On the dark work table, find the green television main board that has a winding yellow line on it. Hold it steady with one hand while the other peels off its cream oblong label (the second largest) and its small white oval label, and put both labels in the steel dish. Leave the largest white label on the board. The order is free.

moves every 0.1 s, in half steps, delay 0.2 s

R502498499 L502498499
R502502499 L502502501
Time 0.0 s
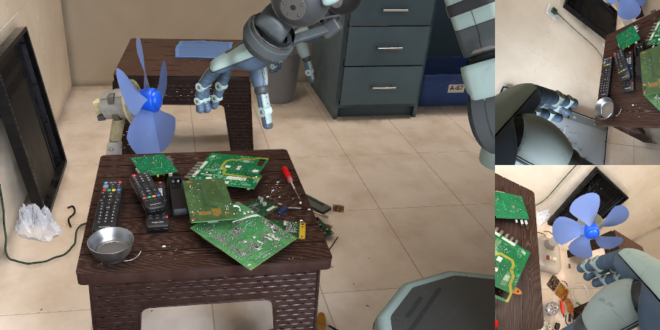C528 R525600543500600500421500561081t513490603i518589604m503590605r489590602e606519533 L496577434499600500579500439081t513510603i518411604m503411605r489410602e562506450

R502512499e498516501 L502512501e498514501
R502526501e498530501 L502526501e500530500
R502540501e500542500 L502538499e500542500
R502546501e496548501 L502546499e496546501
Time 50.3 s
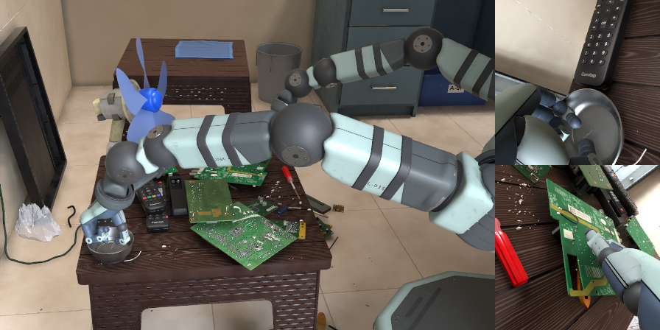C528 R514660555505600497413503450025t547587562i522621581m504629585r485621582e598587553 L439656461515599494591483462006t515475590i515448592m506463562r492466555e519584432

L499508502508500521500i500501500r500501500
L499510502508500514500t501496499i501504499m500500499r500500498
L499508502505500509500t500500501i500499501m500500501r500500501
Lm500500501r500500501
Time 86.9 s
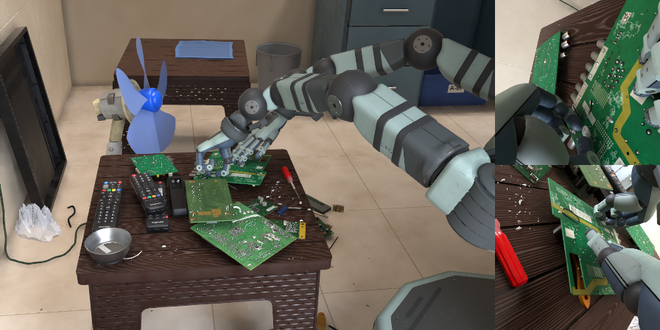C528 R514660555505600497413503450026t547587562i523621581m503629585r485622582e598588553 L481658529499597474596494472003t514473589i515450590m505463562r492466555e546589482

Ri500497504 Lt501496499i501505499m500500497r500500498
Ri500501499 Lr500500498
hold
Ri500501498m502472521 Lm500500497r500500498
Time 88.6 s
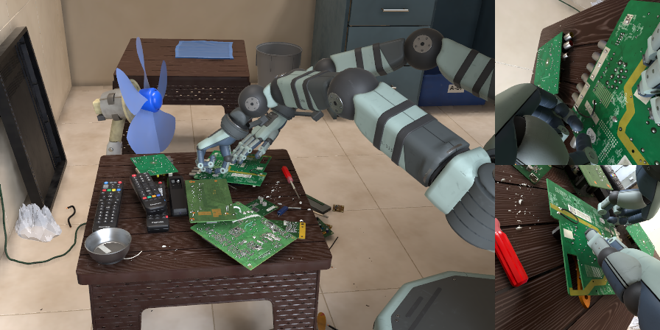C528 R514660555505600497413503450025t547587562i522620580m504629585r485621582e598587553 L482656529499596474596493472001t514470590i515451591m506463562r492466555e546588482

R500502500500500500500i500500501
hold
Rm501474517
R507512496m499482511
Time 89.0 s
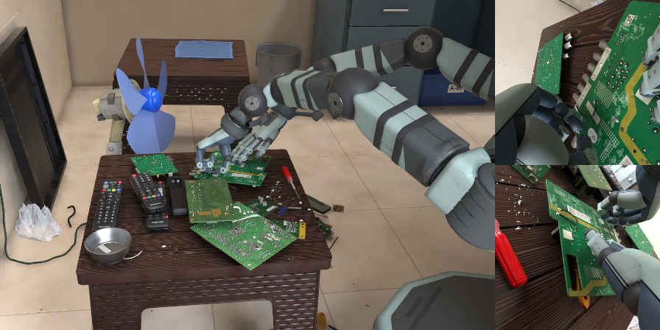C528 R513659555500600495413497451021t547587562i522621581m506620594r485621582e599587555 L481657529499596474596493472001t514471590i515451591m506463563r492466555e546588482

Rm498485509 L501500498
L502500499503500497500t501501500i500498500
Rm499487508 L504500501514498492500
Rm499488507 L507500504523498487500t500501500
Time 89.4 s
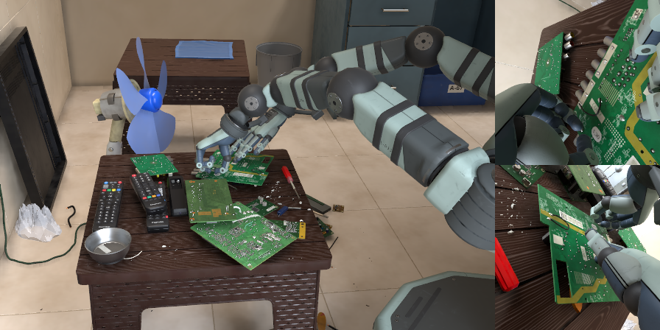C528 R513658554501600496413498450020t547587562i522621582m505619596r485621582e599586554 L481656529499596474596493472001t514471590i515451591m506463563r492466555e546587482

Rm499489507 L508498506527498486500
Rm498492506 L508498506522498490500
Rm498493505 L505498503513500494500
Rm498494505
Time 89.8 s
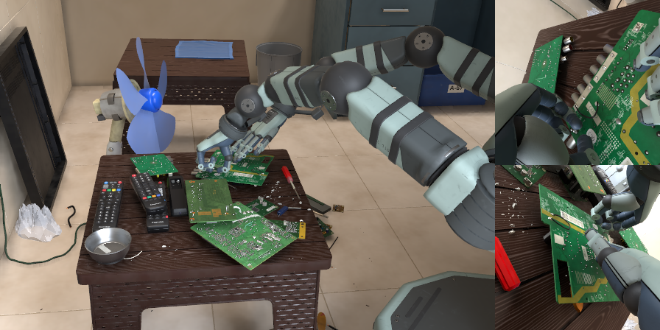C528 R513658554501600496413499450020t547587562i522621582m505620594r485621582e599586554 L483656531508599489595490472003t515472590i515449591m506463563r492466555e540581474

R506514500m498495504
Rm498496504
Rm498496503
hold
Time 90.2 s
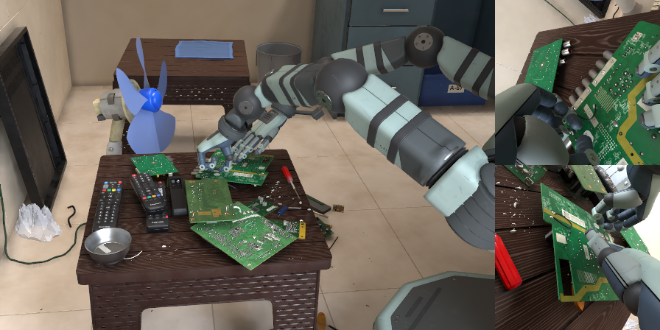C528 R514659555502600496413499450021t547587562i522621582m504622593r485621582e599586554 L483656531509599493595489471003t515472590i515449591m506463563r492466555e539581473

Rm498497503 L502500499
Rm498496504
Rm498497503
Rm499497502 L501500498
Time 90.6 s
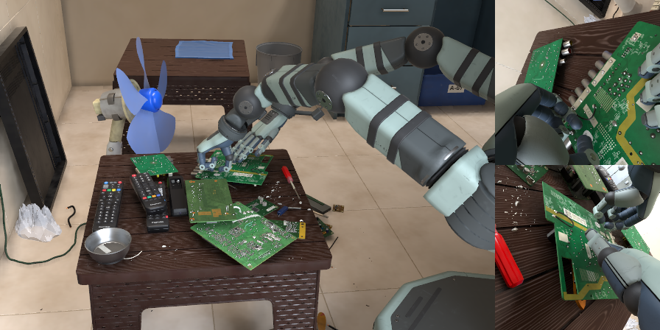C528 R514659555502600496413500450023t547587562i522621582m504625590r485621582e599587554 L484656531509599492595489471003t515472590i515449591m506463563r492466555e540581473

Rm499498502
hold
L499504498501498498500
Rm499498502 L497508497501496498500
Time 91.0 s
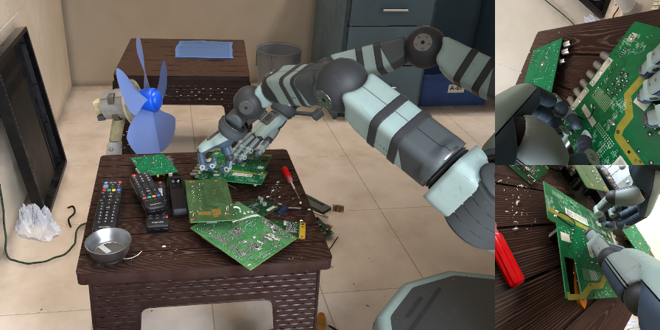C528 R514660555503600496413500450024t547587562i522621582m503627588r485621582e599587554 L484656531509599492595489471003t515472590i515449591m506463563r492466555e539581473

L499510496
Rm500498502 L501506498500498500500
Rm500498502 L507504496
L511502495
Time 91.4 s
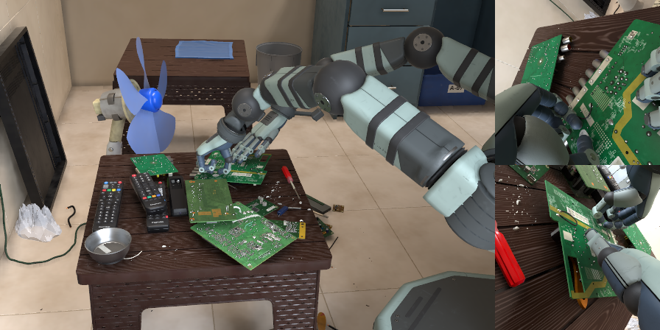C528 R514660555503600496413501450024t547587562i522621582m503628587r485621582e598587554 L483658531510599493596488473003t515472590i515449591m506463563r492466555e539581473

R501504498m500498502 L511502495
L510500497i500501501
L508500498
hold
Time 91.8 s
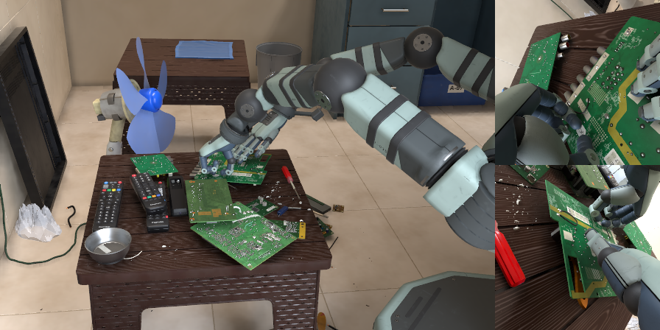C528 R514660555503600496413501450025t547587562i522621582m503628586r485621582e598587554 L485658530510599493596488473003t514472590i515449591m506463563r492466555e539580472

Rm501498502
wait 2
Rm500498503 L501498498499498498500
L501492498501496496500i499500500
R503506497501500496500 L496490499501498496500
R504510499502498493500 L489490499
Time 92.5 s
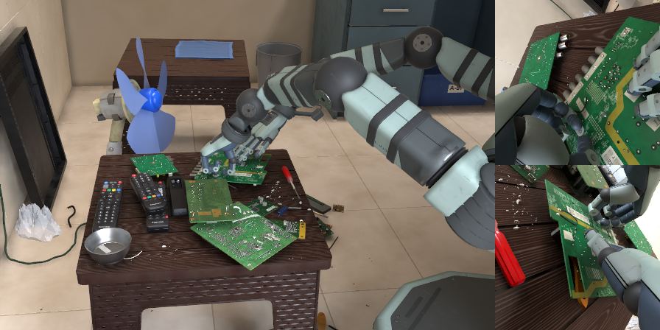C528 R514660555504600497413501450025t547587562i522621582m503629585r485621582e598587554 L486657530512599493596487474003t514472590i515449592m506463563r492466555e539580472

R504514499504498491500m501498502 L487496499
R506516498504498491500i500498502m501497504 L485500500i500499500
R508520498503498489500i500498502 L490502501
R508522498503498487500i500498502m500494507 L494502500
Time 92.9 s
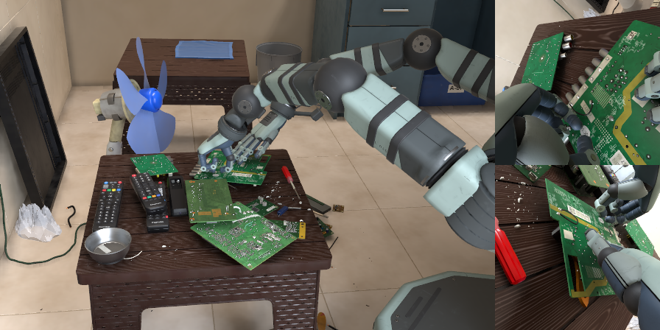C528 R514660555505600497414503450026t547587562i523621581m504631583r485622582e598587553 L484656530513599494596486474003t514472590i515449592m506463563r492466555e539580472

R508522498i500499501
R507522496i499499501 Li500501500
Rm499492509 L500500500
Ri499497503m499491510
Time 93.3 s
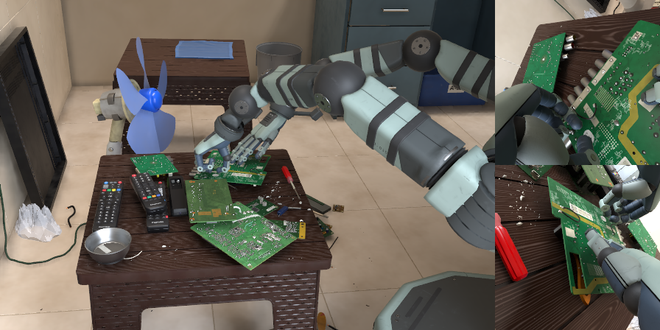C528 R514661556506600497414504449028t547587562i523622579m504633581r485623580e597589553 L482656530513599494596486474003t514472590i515448592m506463563r492466555e539582473

Rr499497504
L501504498501498502500
Rm499491510 L501508496499498504500
Ri500497503 L501508496499498504500
Rm499490511r500496504 L501508498
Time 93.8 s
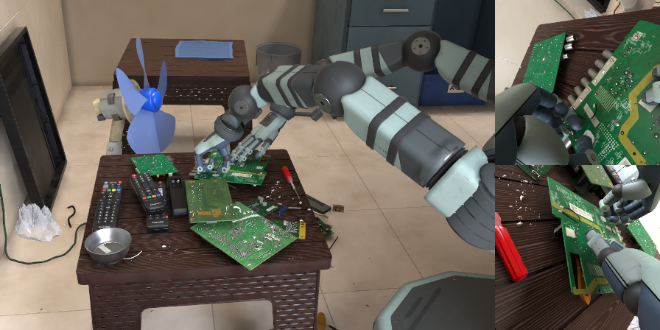C528 R514661556505600497414503449027t547587562i522622579m504632581r485623580e597589553 L482657530512599494596486475003t514472590i515449592m506463563r492466555e539582473

Ri500498503 L504504499
Ri500499502m499489512 L506504498
Ri500498503r500496504 L512502499i500499500
Ri499496505m499488513r500496505 L514502498
